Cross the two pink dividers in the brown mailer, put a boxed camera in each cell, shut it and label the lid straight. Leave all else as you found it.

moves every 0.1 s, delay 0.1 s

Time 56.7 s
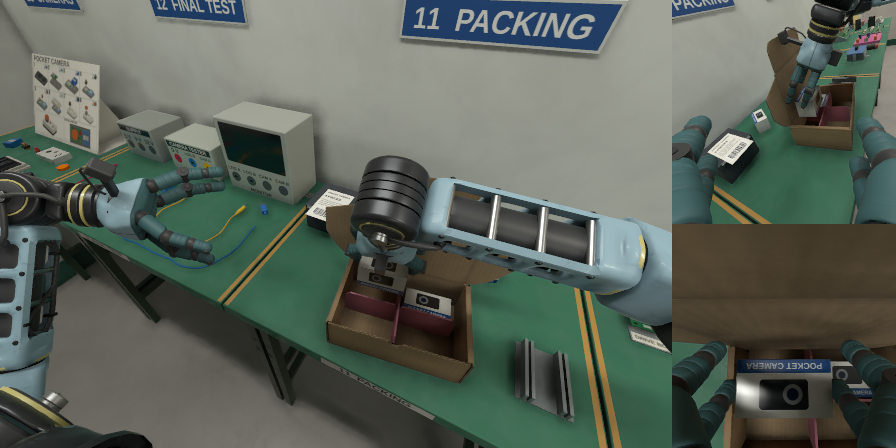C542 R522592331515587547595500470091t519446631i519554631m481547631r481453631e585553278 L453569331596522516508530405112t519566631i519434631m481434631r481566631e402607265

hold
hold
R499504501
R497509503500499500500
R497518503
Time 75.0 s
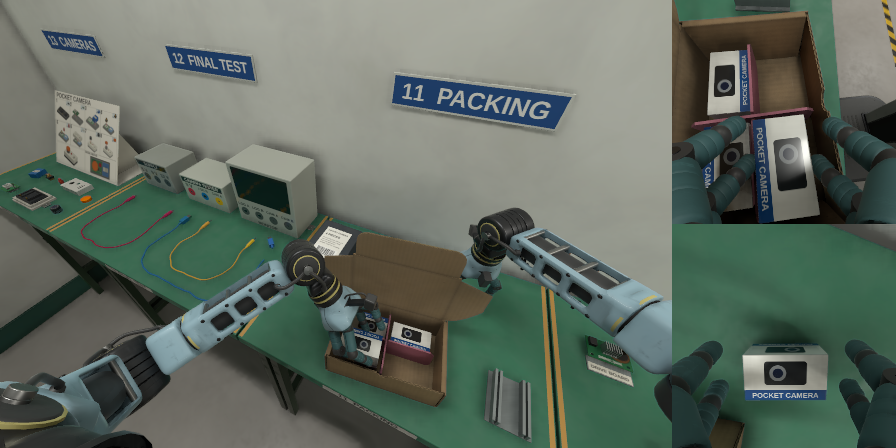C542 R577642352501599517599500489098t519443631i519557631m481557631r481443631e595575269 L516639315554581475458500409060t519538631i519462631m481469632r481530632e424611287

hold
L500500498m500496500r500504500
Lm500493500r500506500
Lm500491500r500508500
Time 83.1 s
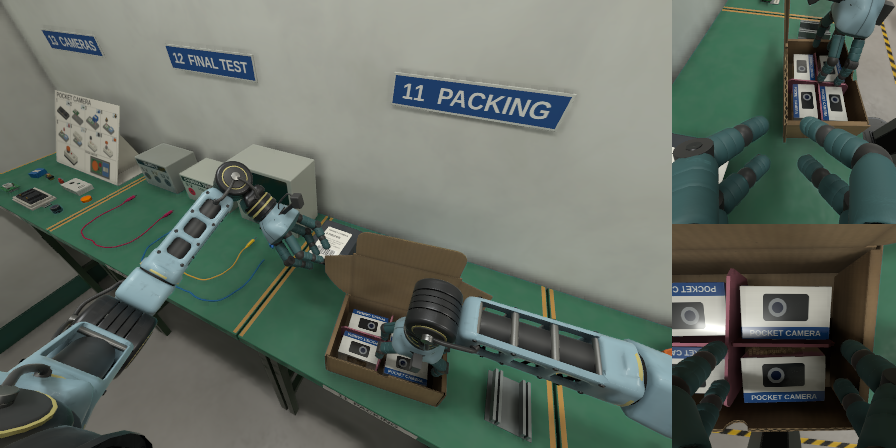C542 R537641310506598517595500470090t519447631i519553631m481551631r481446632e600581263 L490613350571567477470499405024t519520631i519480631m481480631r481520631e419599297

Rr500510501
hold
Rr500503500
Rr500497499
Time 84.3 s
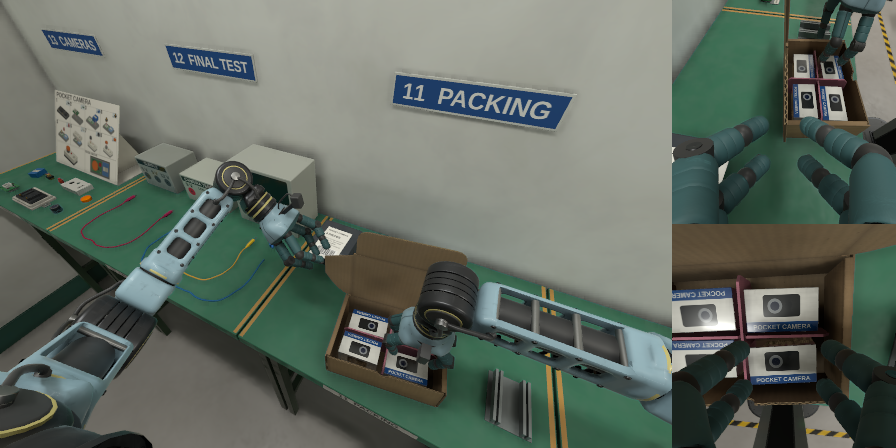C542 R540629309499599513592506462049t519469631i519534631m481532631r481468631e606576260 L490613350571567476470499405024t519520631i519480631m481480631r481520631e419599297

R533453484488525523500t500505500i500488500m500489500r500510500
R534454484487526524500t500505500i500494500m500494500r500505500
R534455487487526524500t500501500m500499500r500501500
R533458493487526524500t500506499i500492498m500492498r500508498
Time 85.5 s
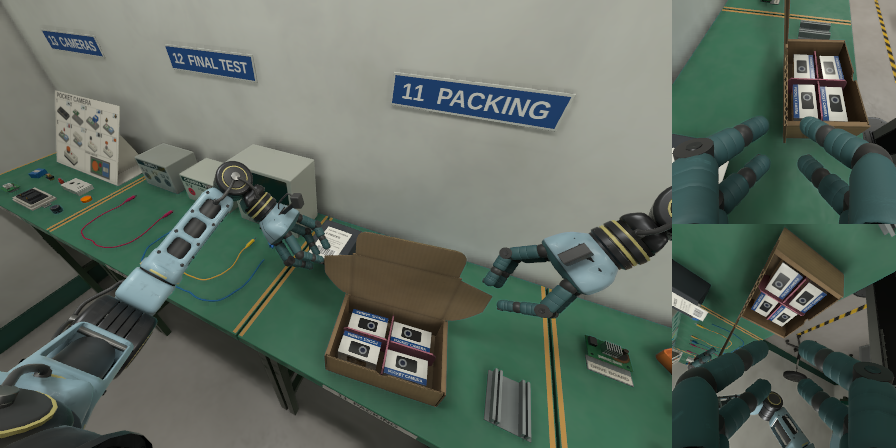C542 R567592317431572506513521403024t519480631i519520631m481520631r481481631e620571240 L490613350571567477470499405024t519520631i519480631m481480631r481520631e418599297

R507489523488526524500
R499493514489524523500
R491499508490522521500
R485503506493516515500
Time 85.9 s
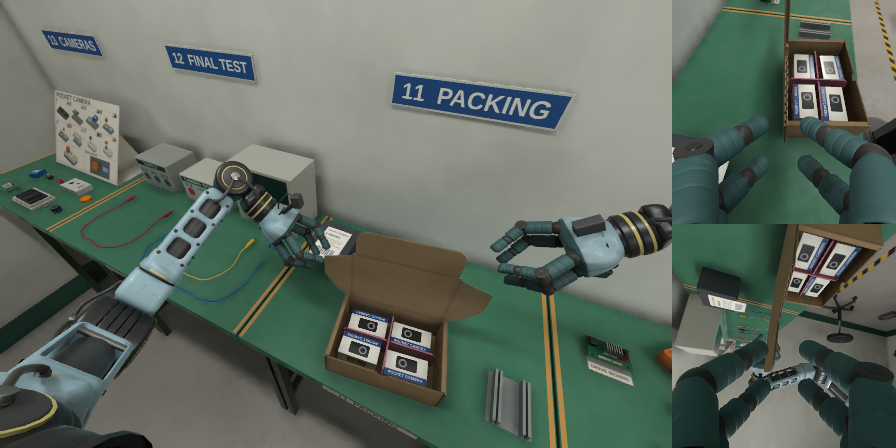C542 R569588325418553519481507402024t519480631i519520631m481520631r481480631e620574238 L490613350571567477470499405024t519520631i519480631m481480631r481520631e418599297

R481507505496510509500
R483507505
R488505502
hold
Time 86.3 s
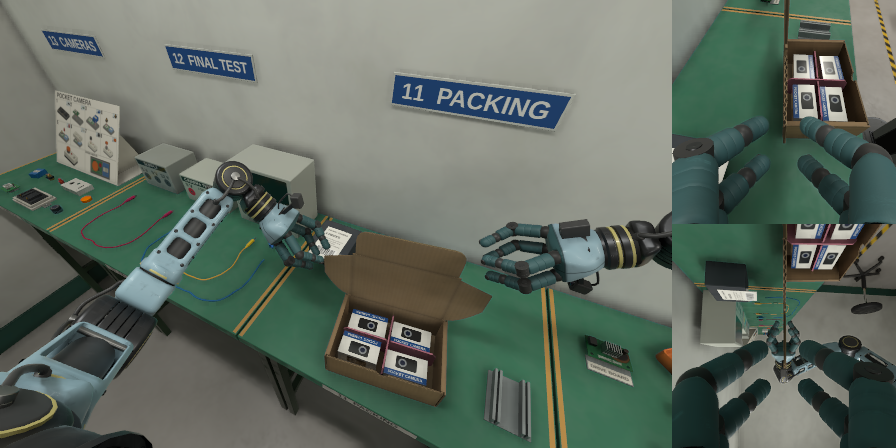C542 R564590327415545527470499405024t519480631i519520631m481520631r481480631e620577237 L490613350571567477470499405024t519520631i519480631m481480631r481520631e418599297

hold
R500500499500500500500
hold
hold
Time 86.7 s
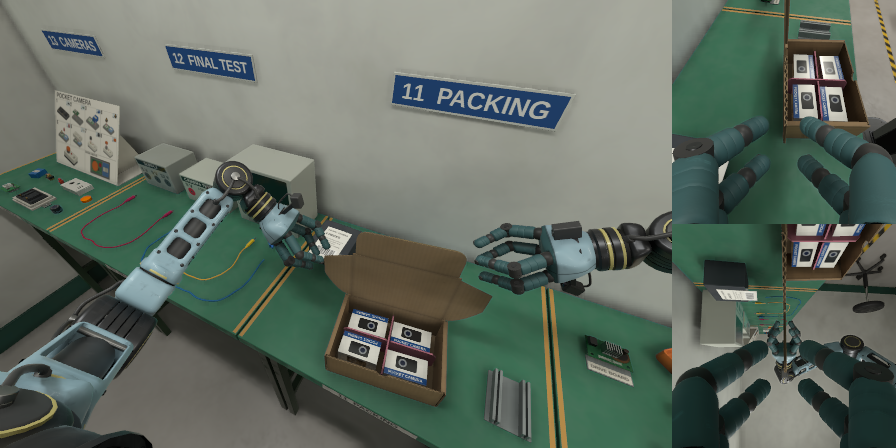C542 R563591327415545527470499405024t519480631i519520631m481520631r481480631e619577237 L490613350571567477470499405024t519520631i519480631m481480631r481520631e418599298

R494502501t500504500i500496500m500496500r500504500
R487505502t500506498i500491497m500492497r500509497
R479509504t500503500i500497500m500497500r500503500
R473512506t500507498i500490497m500490497r500510497
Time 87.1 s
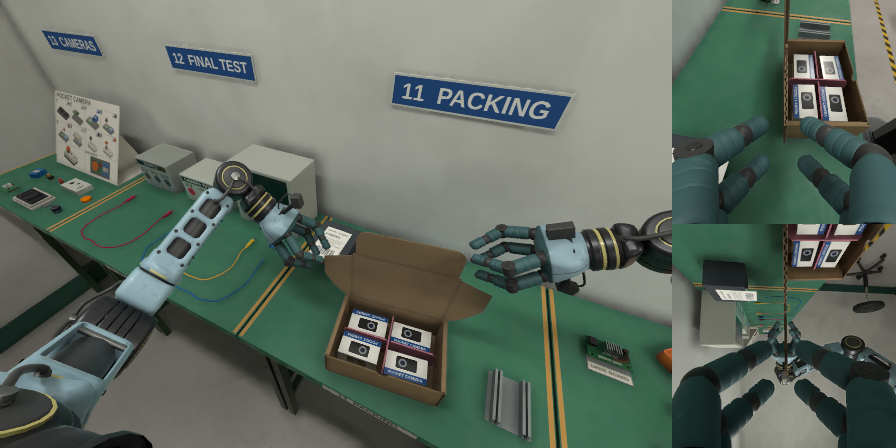C542 R560592328415545527470499405014t519485630i519514630m481515630r481486630e619578238 L490613350570567477470499405024t519520631i519480631m481480631r481520631e418599297

R473511507t500499501i500501501m500502501r500498501
R478510506i500503501m500502501
R486506503t500497501m500504502
hold
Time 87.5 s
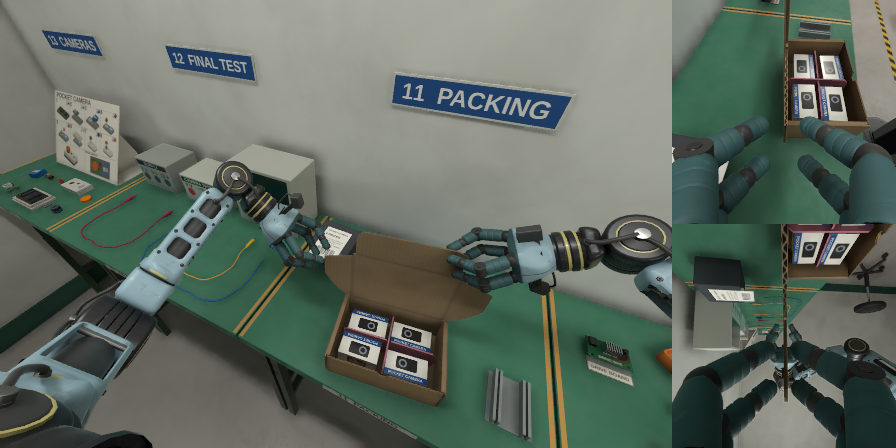C542 R553596330415545526470499405015t519484631i519515631m481515631r481485631e617580241 L490613350571567477470499405024t519520631i519480631m481480631r481520631e418599297

Ri500501500
hold
R500499499
hold
Rt500505500i500496500m500495500r500504500
hold
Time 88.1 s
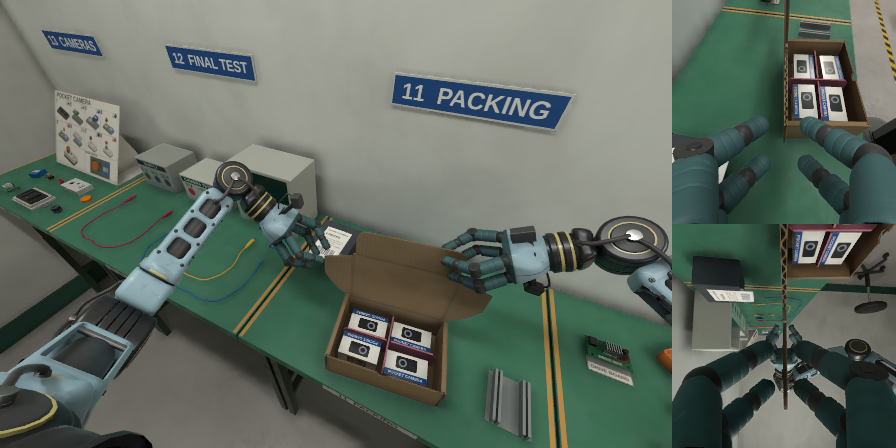C542 R552596331415545527470499405014t519485631i519515631m481515631r481485631e617580242 L490613350571567477470499405024t519520631i519480631m481480631r481520631e418599297

Rt500505500i500496500m500494500r500504500
Rt500505500i500495500m500494500r500504500
Rt500505500m500494500r500504500
Rt500505500i500496500m500494500r500504500
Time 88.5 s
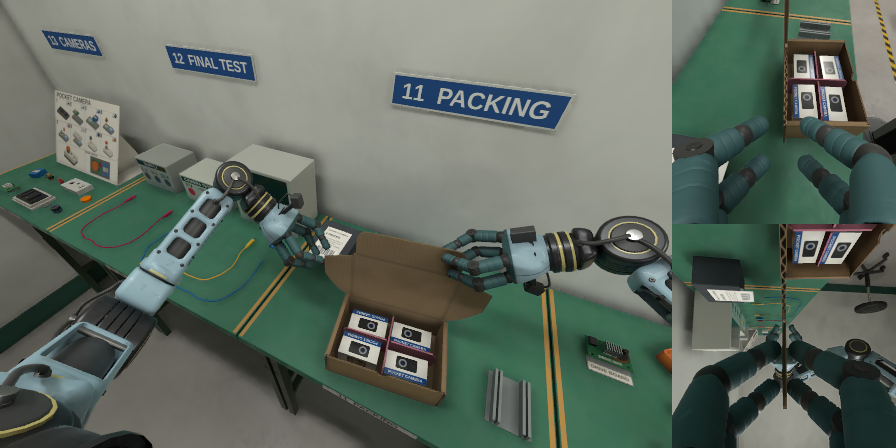C542 R552596331415545527470499405002t519492631i519510631m481509632r481490631e616580242 L490613350571567477470499405024t519520631i519480631m481480631r481520631e418599297

Rt500500499i500495500m500499499r500504500
Rt500500499m500500499r500505500
Rt500509496i500490495m500486494r500510495
Rt500517492i500479488m500475487r500521488
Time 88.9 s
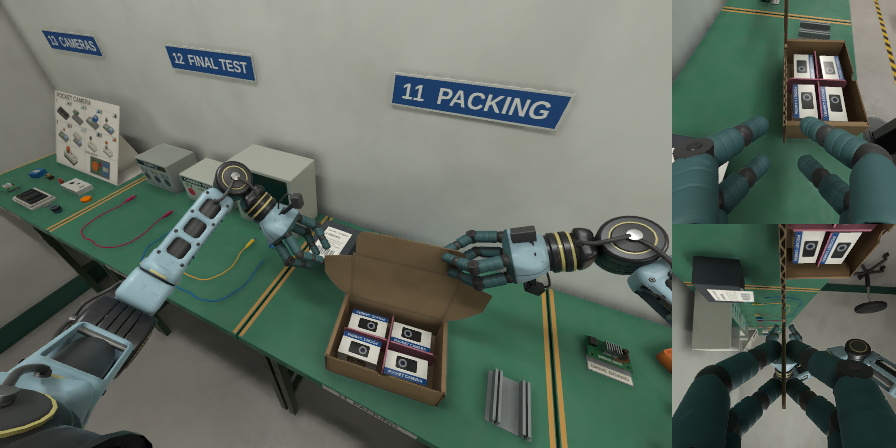C542 R552596331415545527470499405000t519492631i519508631m481508631r481492631e617580242 L490613350571567477470499405024t519520631i519480631m481480631r481520631e418599297

Rt500522488i500471480m500467479r500528481
Ri500472481m500469479
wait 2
R500499498502500500500
R499499497505500499500
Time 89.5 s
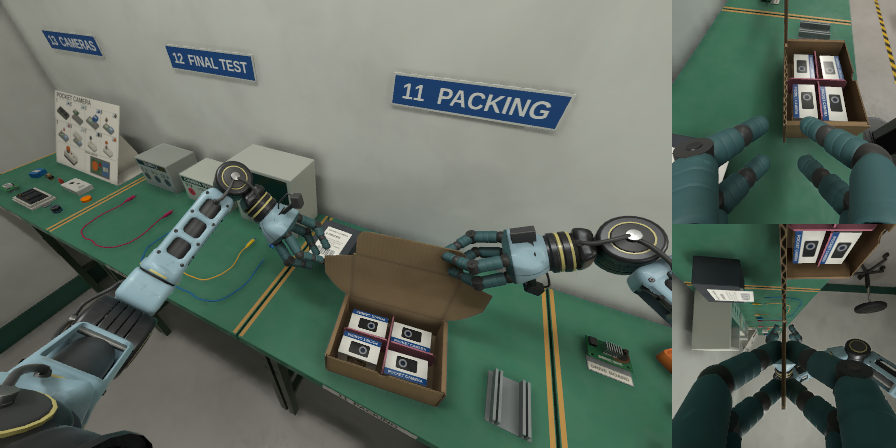C542 R552596331415545527470500405000t519494630i519507631m481506631r481493631e617580241 L490613350571567477470499405024t519520631i519480631m481480631r481520631e418599297

R499499494510500497500
R498500492516500495500
R498500491520500493500
R497501490523500492500
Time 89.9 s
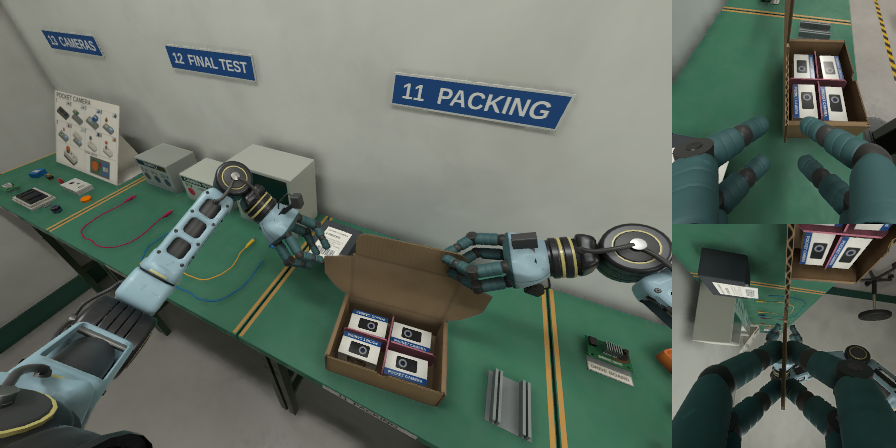C542 R551596329417545533470515406000t519495630i519507631m481506631r481493631e618580237 L490613350571567477470499405024t519520631i519480631m481480631r481520631e418599297

R497502490524500492500t500519489m500470480r500529481
R497503490524500493500
R498504491524500493500e506500478
R498505491525500492500e505500478
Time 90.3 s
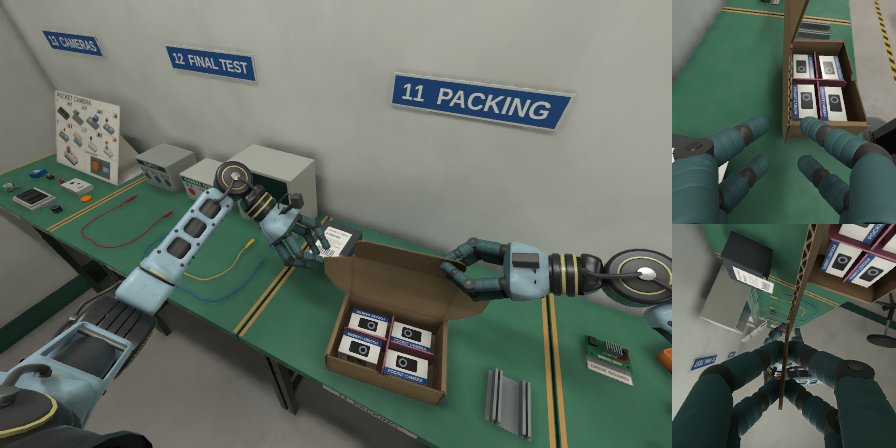C542 R551597327421541545472541413000t519495630i519508631m481504631r481492631e620581230 L490613350571567477470499405024t519520631i519480631m481480631r481520631e419599298

R498506492525500492500t500518490i500470480m500472481r500530480
R498507492525500492500
R498508492525500492500
R498509493525500492500
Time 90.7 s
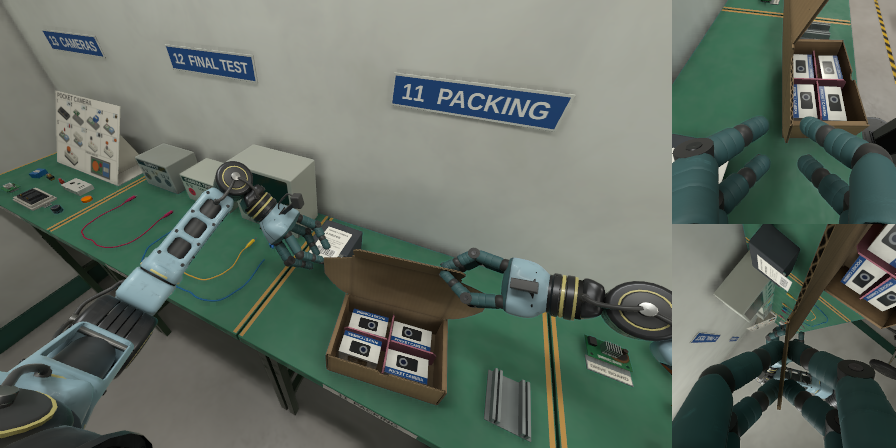C542 R550598324424534556477566428000t519495630i519508631m481504631r481491631e621582223 L490614351571567477470499405024t519520631i519480631m481480631r481520631e419599298

R498509493524500491500
R499510494524500491500
R499510495524500492500
R499511496524500492500m500473482
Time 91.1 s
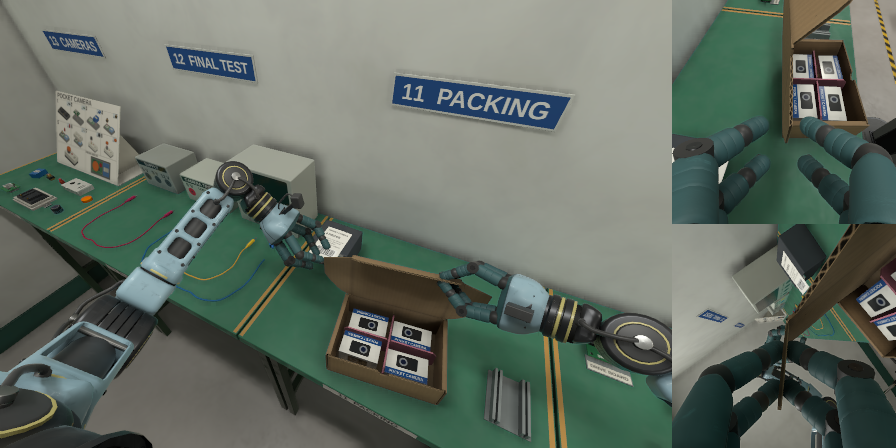C542 R549600323426524563484585449000t519495630i519507630m481504631r481491631e621585218 L490614351571567477470499405024t519520631i519480631m481480631r481520631e419599298

R499511496524501492500
R499512497524501492500
R499512497524500492500
R500512498524500492500
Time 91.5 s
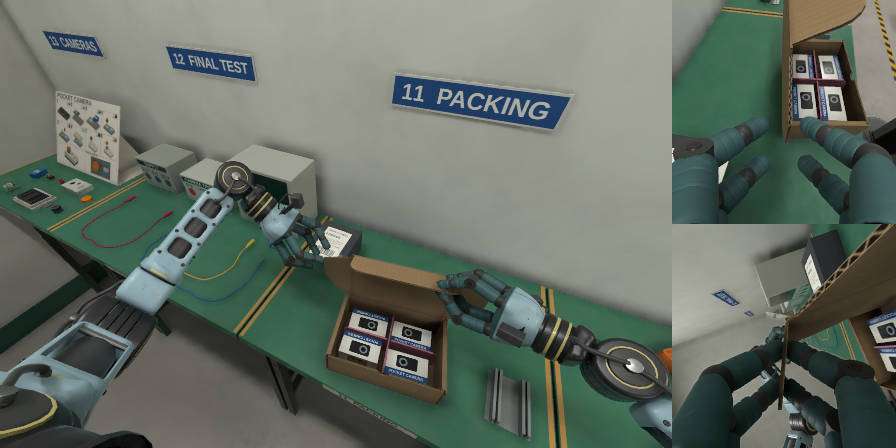C542 R549603322428512568492596474000t519495630i519507630m481504631r481492631e616594212 L490614351571567477470499405024t519520631i519480631m481480631r481520631e419599298

R500513499524501492500
R500513499524501492500
R500513500524501493500
R500513500524501493500r500531479
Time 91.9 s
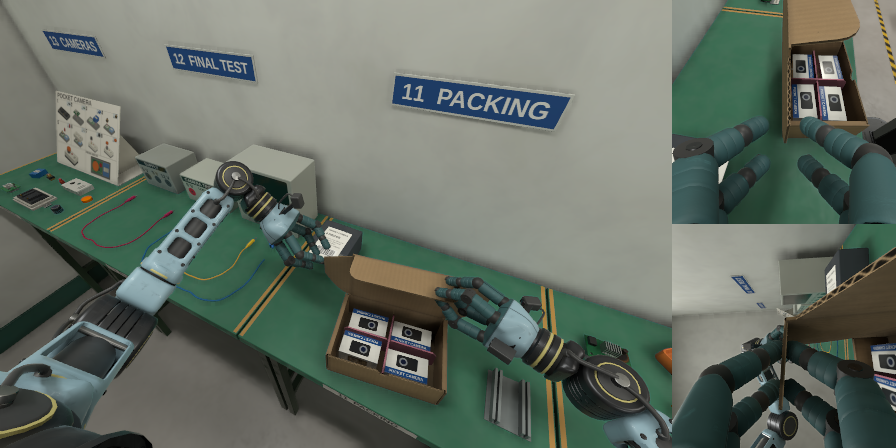C542 R549606321429499570501600502000t519494631i519507630m481504631r481492631e605606208 L490614351571567477470499405024t519520631i519480631m481480631r481520631e419599298

R500512501524501493500
R501512502524501492500
R501512502524500492500
R501512503524500492500
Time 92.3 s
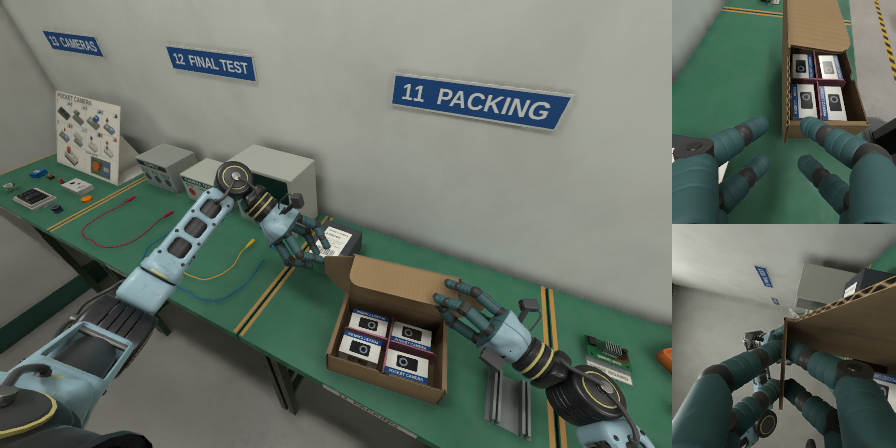C542 R549608322428486568509595529000t519494631i519507630m481504631r481492631e593615208 L490614351571567477470499405024t519520631i519480631m481480631r481520631e419599298

R501511503523500493500
R501510503521501494500
R501508503517501495500
R501506502512500497500
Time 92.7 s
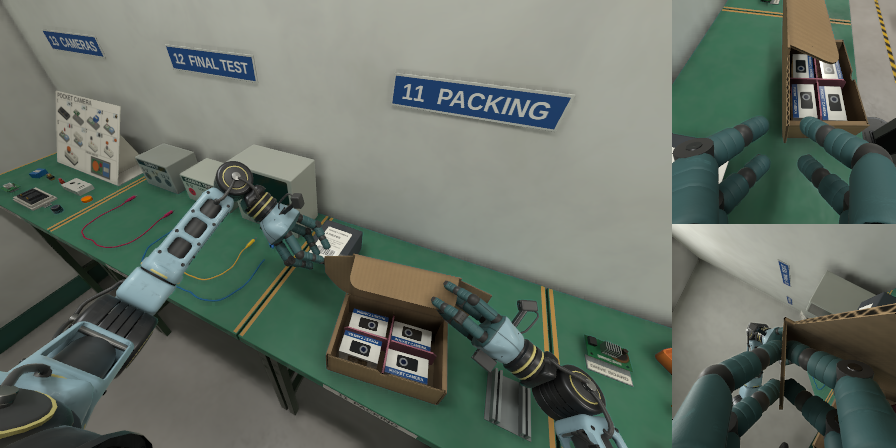C542 R550611323427476564516584551000t519494631i519507630m481505631r481492631e584620212 L490614351571567477470499405024t519520631i519480631m481480631r481520631e419599298

R500505501507500498500
hold
R500503500
R500502500
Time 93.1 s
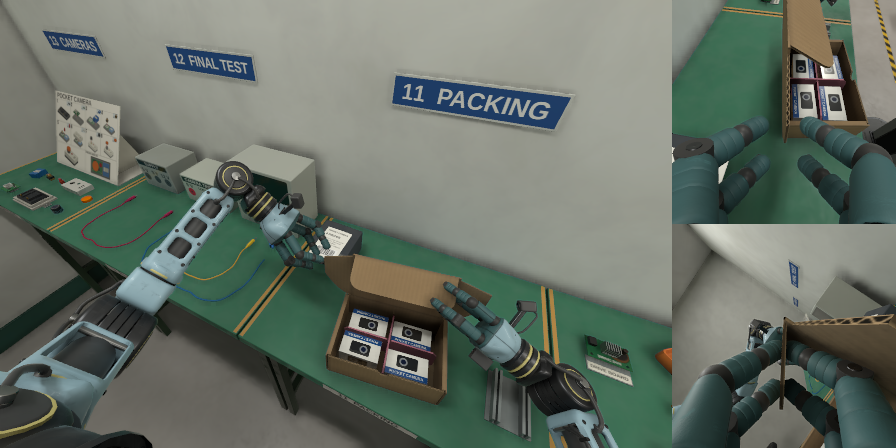C542 R550611323426473562518580557000t519494631i519507630m481505631r481492631e583620213 L490614351571567477470499405024t519520631i519480631m481480631r481520631e419599298

Rm500473483
hold
R500501499495500502500t500510496i500485492m500486493r500517491
R499498497488500504500t500499500i500499500m500500499r500499500
R499496496482500506500t500498500i500502500m500502500r500498500
R498494495478500508500t500497500i500504500m500504500r500496500
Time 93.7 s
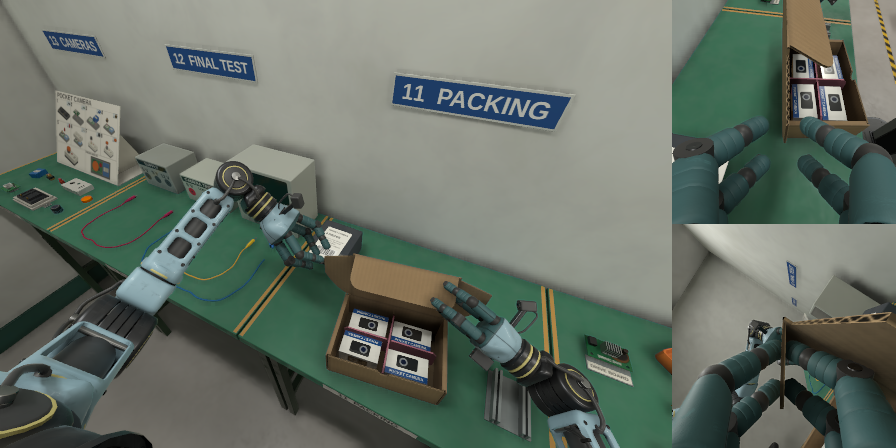C542 R550611323427476564517584551000t519492632i519507631m481506631r481490631e585619211 L490614351571567477470499405024t519520631i519480631m481480631r481520631e419599298

R498492495476500508500t500491500i500511500m500512500r500491500
R498491495476500508500t500487499i500512500m500514500r500487499
R498491496476500508500t500488499r500488499
R499491497477500508500t500495500r500492499
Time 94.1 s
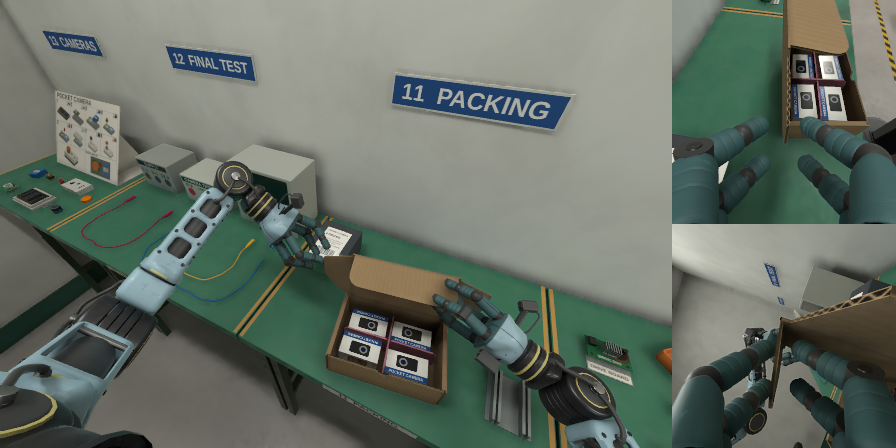C542 R549609322429487569509596527021t519480631i519517631m481517631r481478631e594614207 L490613351571567477470499405024t519520631i519480631m481480631r481520631e419599298

R499491498477500508500t499500500r500496499
R499490498477500508500t500502500
R499490499477499508500r500501500
R500490499477499507500r500503500
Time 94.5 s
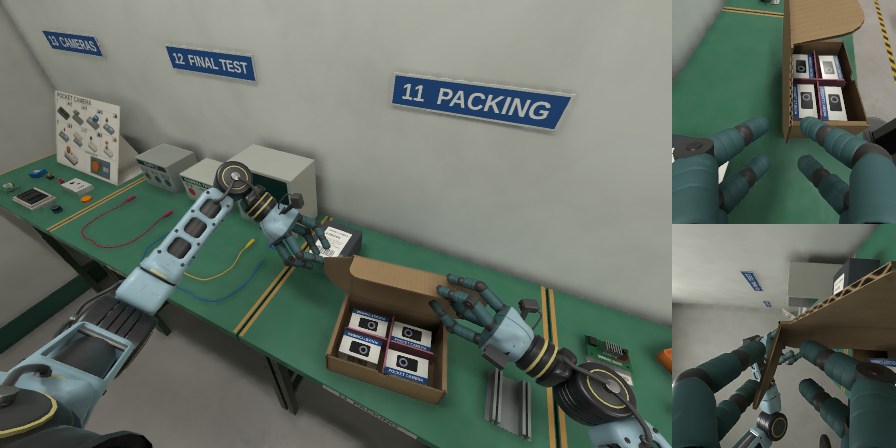C542 R549606321429499571500600501026t519479631i519520631m481521631r481472630e605605208 L490614351571567477470499405024t519520631i519480631m481480631r481520631e419599298

R503492497481500506500r500504501
R508494492488500504500r500505501
R515496486494500502500r500505501
R521497478
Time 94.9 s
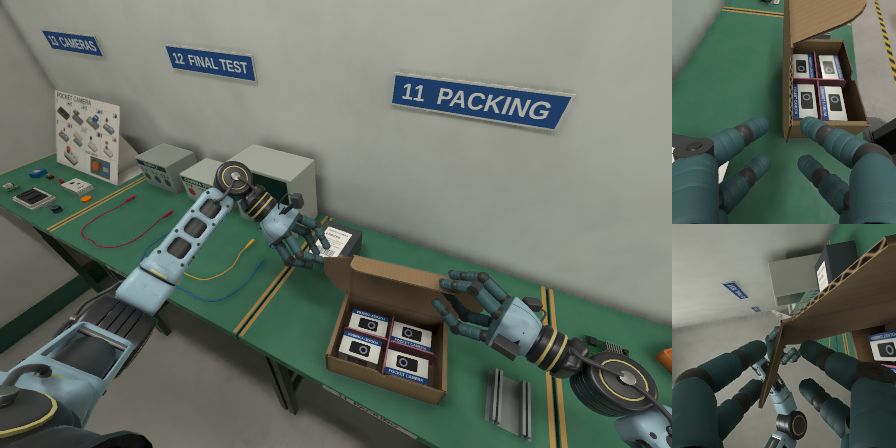C542 R550604320429509570494598481025t519479631i519520631m481521631r481476631e613597208 L490614350571567477470499405024t519520631i519480631m481480631r481520631e418599298

R523498476
R521498478
R515498484r500502499
Rr500501499
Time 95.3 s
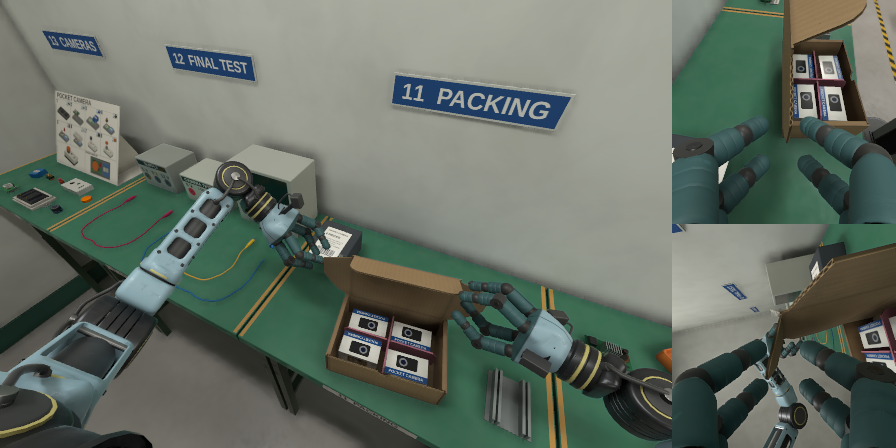C542 R557603313429509569493598480025t519479631i519520631m481521631r481479632e614594200 L490613351571567477470499405024t519520631i519480631m481480631r481520631e418599298

hold
hold
Rr500499500
hold
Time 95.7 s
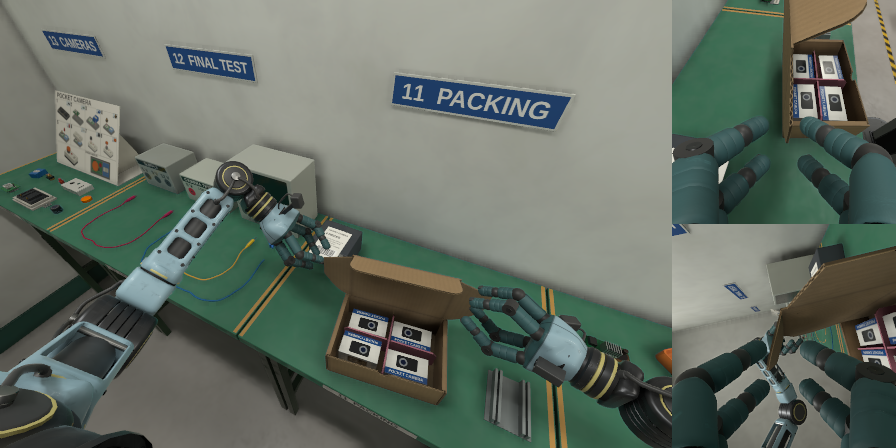C542 R559603312428509569493598480025t519479631i519520631m481521631r481479631e614593199 L490614351571567477470499405024t519520631i519480631m481480631r481520631e419599298

R501500498m500499500r500500501
R507501494501499499500t500504499i500495499m500494498r500506499
R516502490503496497500t499500500i500501500m500499500r500500501
R529505483507492493500t500500501i500500501r500499500
R539507478511488489500t500499501
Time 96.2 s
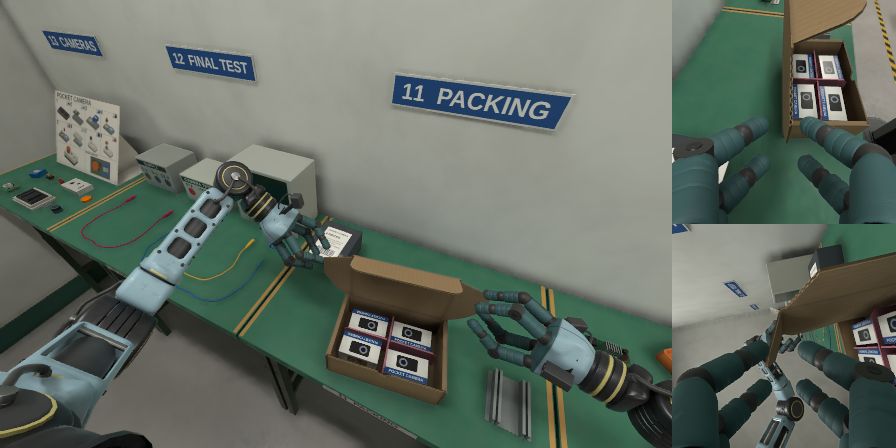C542 R563604309426510567497598483024t518480631i519520631m481519631r481481631e613593197 L490614351571567477470499405024t519520631i519480631m481480631r481520631e419599298

R542508477515484485500r500499500
R540507479519482481500
R534507483522481478500
R530506486523481477500
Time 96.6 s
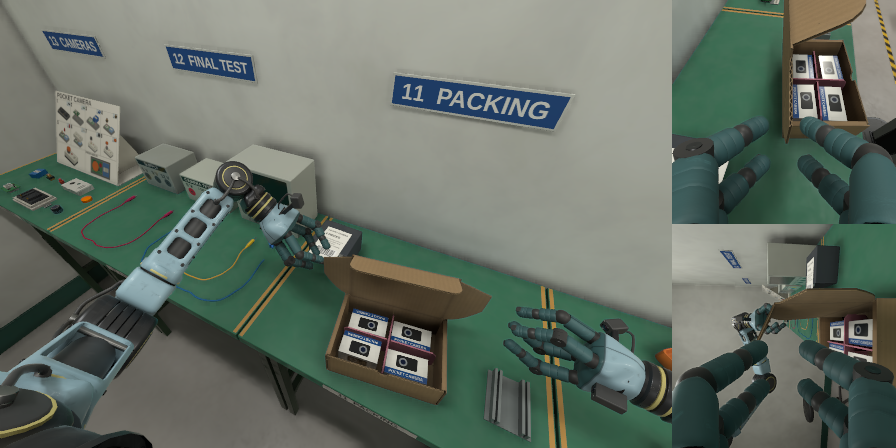C542 R576607303417513555518598503024t519480631i519520631m481519631r481480631e613594197 L490614351571567477470499405024t519520631i519480631m481480631r481520631e418599298

R526506488524480476500
R524505489524480476500
R522505490524481475500
R521505492524481475500
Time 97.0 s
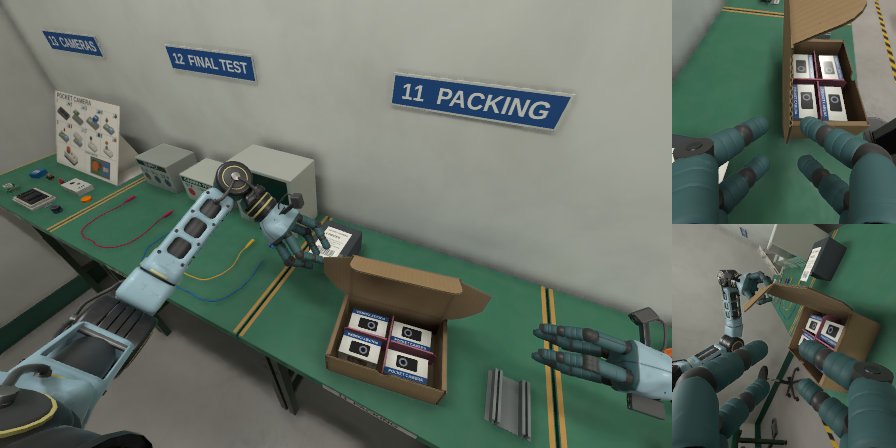C542 R584609299412523541539585535024t519480631i519520631m481519631r481480631e614594202 L490614351571567477470499405024t519520631i519480631m481480631r481520631e418599298

R518505494523481476500
R516504497523481476500
R513503501523481476500
R510501505524481476500
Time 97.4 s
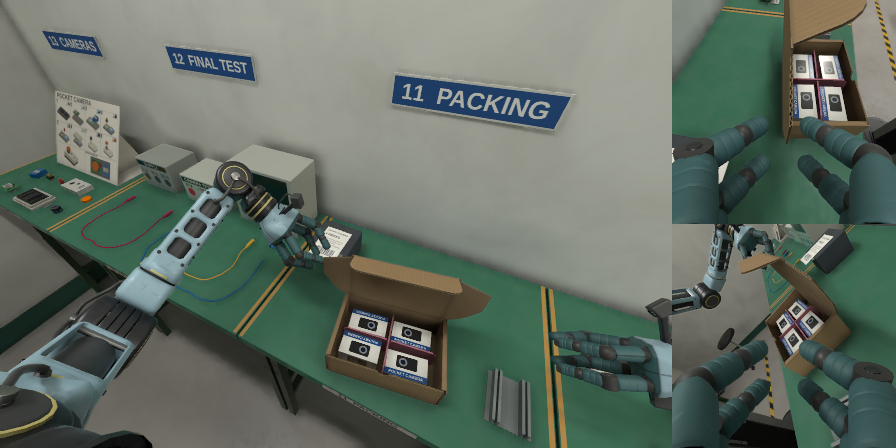C542 R590611297413538530548560564024t519480631i519520631m481519631r481480631e616592207 L490614351570567477470499405024t519520631i519480631m481480631r481520631e418599298

R505500512523481476500
R499498520523481476500
R489496534523481476500
R479493547523482476500
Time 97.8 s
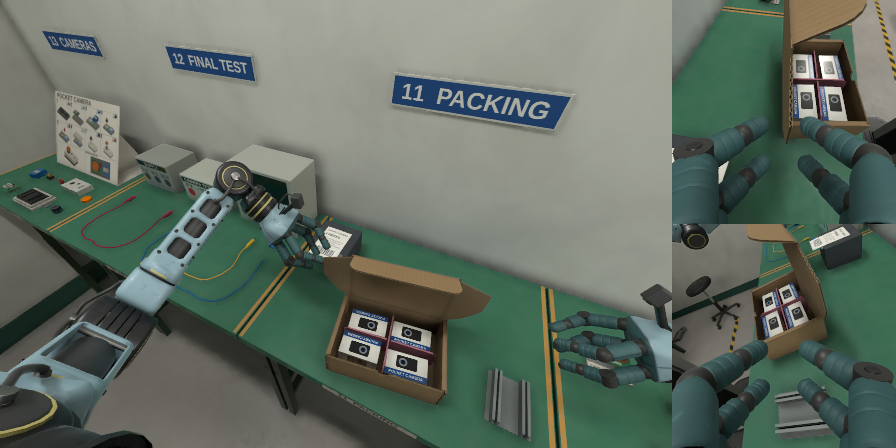C542 R591612303419554524543527586024t519480631i519520631m481519631r481480631e616592217 L490613351570567477470499405024t519520631i519480631m481480631r481520631e418599298

R471494553521483478500
R467496552518486481500
R470503538512491487500
R475508523
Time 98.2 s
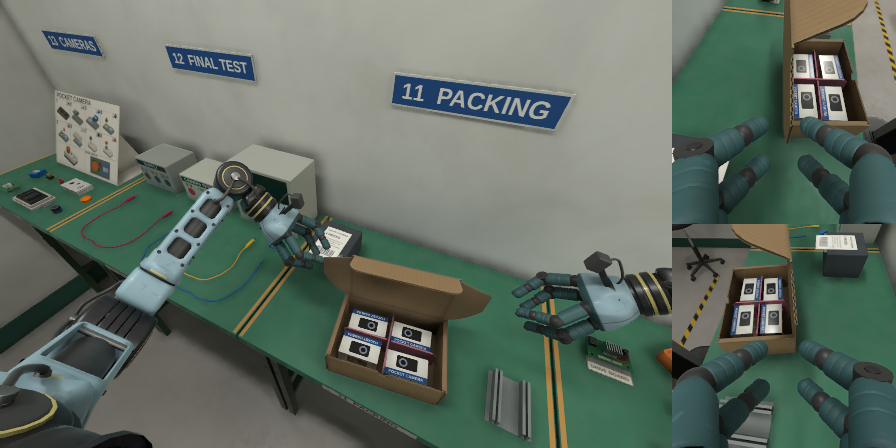C542 R582611319428566523530500595024t519480631i519520631m481520631r481480631e613593233 L490614350570567477470499405024t519520631i519480631m481480631r481520631e418599297

R484508509
R492505502
hold
hold
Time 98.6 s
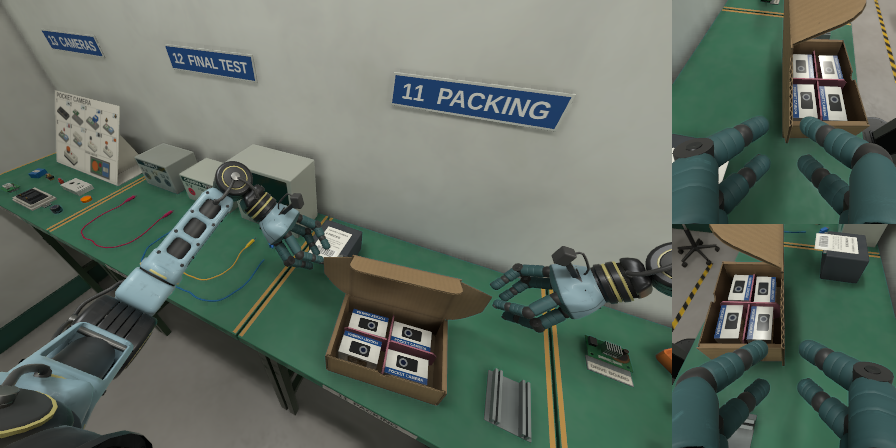C542 R578613322430567524529497596024t519480631i519520631m481520631r481480631e611594235 L490613350571567477470499405024t519520631i519480631m481480631r481520631e418599298

hold
hold
R496504500t500503499i500496499m500497499r500504499 L503503497501499499500t500497499i500503499m500504499r500496499
R491508502501500500500t500510497i500486495m500487496r500514496 L507507495502499499500t500490496i500514495m500514495r500486495
R484514504t500504499i500495499m500495499r500505499 L513513492503499499500t500497499i500505499m500505499r500495499
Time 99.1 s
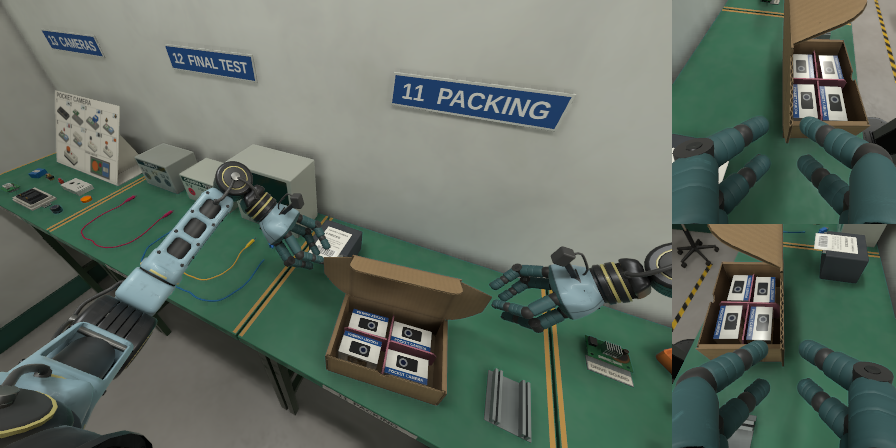C542 R577614322430567524529497596020t519482631i519518631m481518631r481482631e611595235 L490614350571567477470499405020t519518631i519482630m481482631r481518631e418600297

R480517506502500500500t500509497i500486495m500486495r500514495 L518517490504499499500t500491497i500514495m500514495r500486495
R480517506t500498501i500504502m500504502r500496502 L518517491504498499500t500501501i500500501m500500501r500500501
R484514504 L514514492t500494499i500509497m500509497r500490497
R489509502t500495502i500508503 L508508495502499499500t500505503i500492504m500491504r500508504
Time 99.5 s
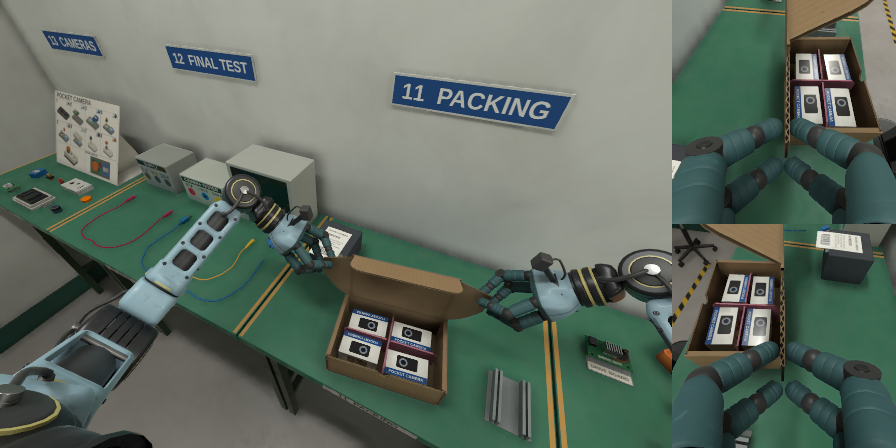C542 R571619325430567524529496596007t519487630i519510629m481510629r481489629e609598236 L496619348572567481472503404004t519512629i519492628m481492628r481508628e419603294

L504504496i500491503r500510503
Lt500505502i500490504m500490504r500512504
R500500499 Li500496501m500495501r500505501
Lm500499500r500501500
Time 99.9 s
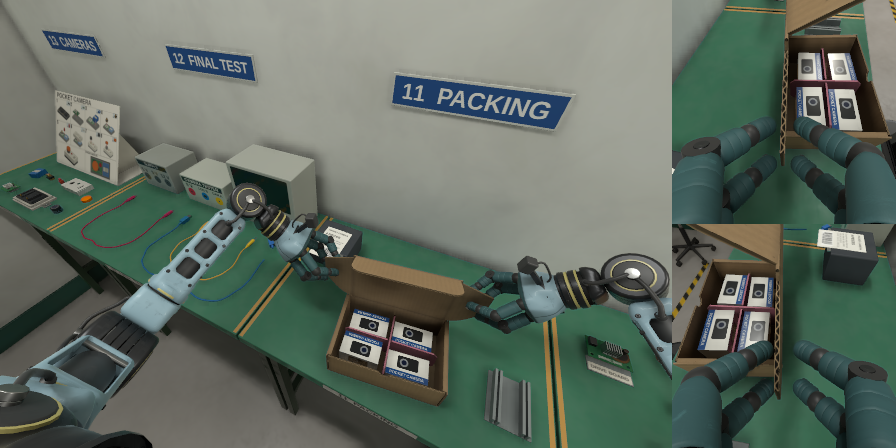C542 R569621325430567525529496595016t519484631i519516631m481516631r481484631e608598236 L497621347572567482472504404016t519516631i519484631m481484632r481517631e419604293

hold
hold
Rt500504500i500495500m500495500r500505500 Lt500495500i500505500m500506500r500495500
hold
Rt500505500i500495500m500495500r500505500 Lt500494500m500506500r500495500
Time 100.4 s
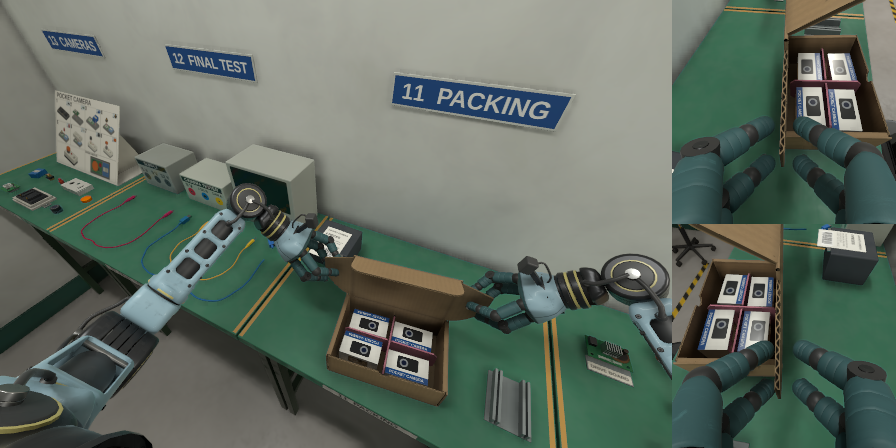C542 R569621325430567525529496595010t519487631i519513631m481513631r481487631e608598236 L497621347572567482472504404009t519512631i519487631m481487631r481513631e419604293

Rt500505500i500495500m500495500r500505500 Lt500494500i500505500m500506500r500495500
Rt500505500i500495500m500495500r500505500 Lt500494500i500505500m500506500r500495500
Rt500505500i500495500m500495500r500505500 Lt500495500i500505500m500506500r500495500
Rt500501500i500497500m500497500r500501500 Lt500499499i500500499m500501499r500495500
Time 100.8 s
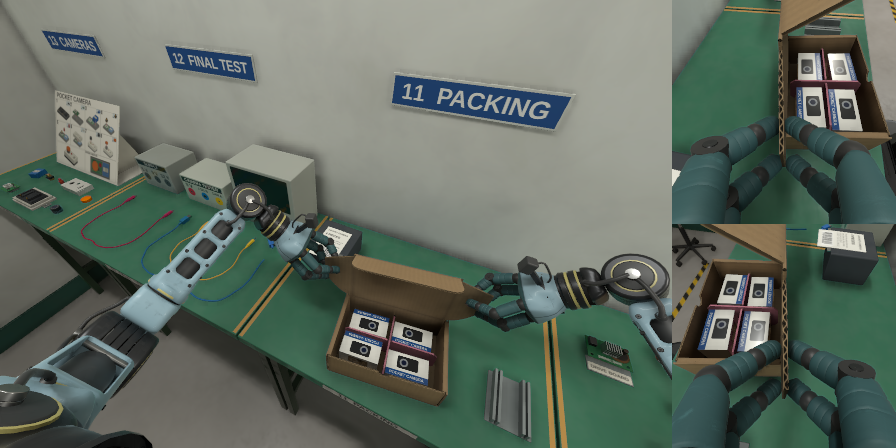C542 R569621325430567525529496595000t519492631i519508632m481508631r481491632e608598236 L497621347572567482472504404000t519507632i519491632m481492632r481509632e419604293

Rt500506497i500490495m500491495r500510495 Lt500495498i500506498m500507497r500495498
Rt500512493i500481489m500482489r500519489 Lt500489494i500516492m500517491r500486492
Rt500516491i500475484m500476485r500525484 Lt500484491i500525486m500526485r500478486
Rt500515492i500477486m500478487r500524486 Lt500483491i500525486m500526484r500477486
hold
Li500524486
Ri500477486m500478487
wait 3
R501499500498502500500 L500499500498498501500
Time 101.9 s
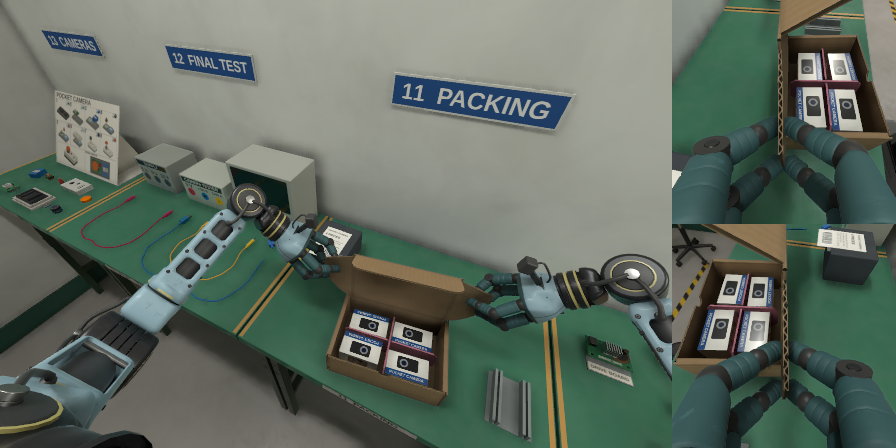C542 R569621325430567525529496595000t519493630i519506631m481506630r481493630e608598236 L497621347572567482472504404000t519505631i519492631m481493631r481506630e419604293

R501499500496505501500 L500500500496495502500
R500499497496511501500 L500500498496489502500
R498499493498517501500 L499500493498483501500e490508483
R495499489499525500500 L498500488499476500500e483512472
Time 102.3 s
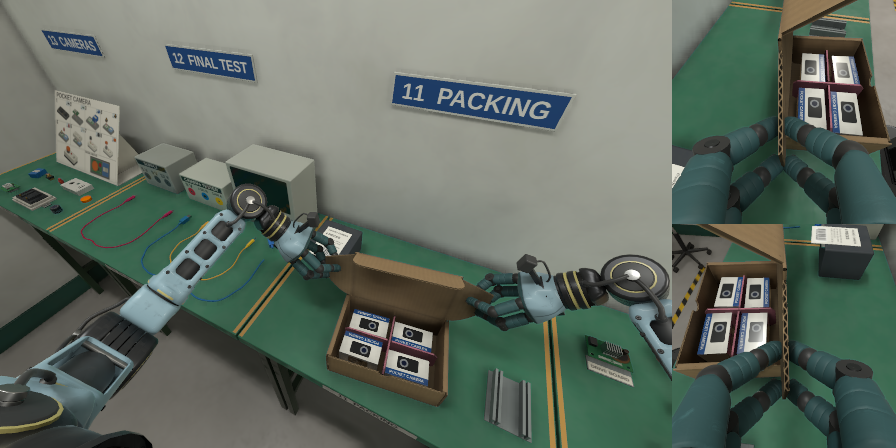C542 R569621325432567529539500592000t519493630i519506631m481506630r481493630e609598233 L497621347573567487481501402000t519505631i519492631m481493631r481506630e418604291

R493499486500530500500 L499500484499470500500e480513464
R490499485499531502500 L500500483498468499500
R489499486497530504500 L501500483495469499500
R488499488496528506500 L503500484493472498500
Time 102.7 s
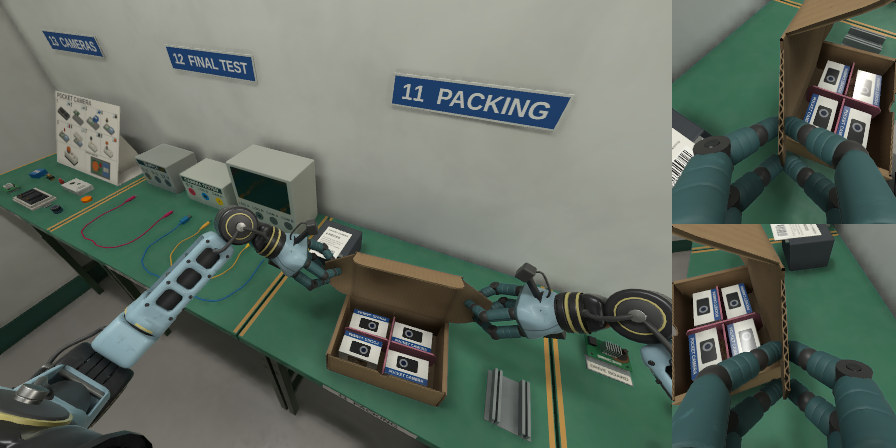C542 R567621322444567549567501574000t519493630i519506631m481507630r481494630e611599221 L497621343574567510515499401000t519505631i519492631m481493631r481506630e411608281

R487499490495526508500 L504500485491474497500
R486500491495524510500e494508484 L506501485490476495500
R485500492495522512500e491511486 L507501486489477493500
R484500494496521513500e487514487 L508501487489478491500
